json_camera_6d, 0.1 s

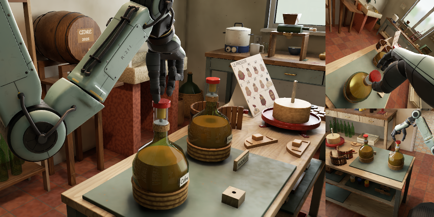R -4 -42 850, -1 95 31, 32 -29 90, 52, tips 19 21 149, 31 91 150, 8 92 150, -13 49 77. Base. Camera 559, 1 -95 -31
{"arm": {"position": [-0.004, -0.042, 0.850], "rotation": [-0.947, -0.111, 0.300, 0.320, -0.294, 0.901], "gripper": 0.052, "thumb": [0.019, 0.021, 0.149], "index": [0.031, 0.091, 0.150], "middle": [0.008, 0.092, 0.150], "ring": [-0.013, 0.049, 0.077]}, "base": [0.000, 0.000, 0.000]}

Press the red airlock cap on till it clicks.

{"arm": {"position": [-0.010, -0.040, 0.831], "rotation": [-0.948, -0.111, 0.300, 0.319, -0.293, 0.901], "gripper": 0.051, "thumb": [0.019, 0.021, 0.149], "index": [0.031, 0.091, 0.150], "middle": [0.008, 0.091, 0.150], "ring": [-0.013, 0.049, 0.079]}, "base": [0.000, 0.000, 0.000]}
